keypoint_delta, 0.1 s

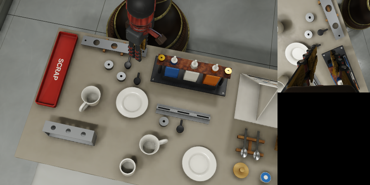R 7 1047 544, -1 100 0, 57 0 82, 36. Camera 1221, 0 94 34, 100 0 0

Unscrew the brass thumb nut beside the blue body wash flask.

R545499493488500516518499486
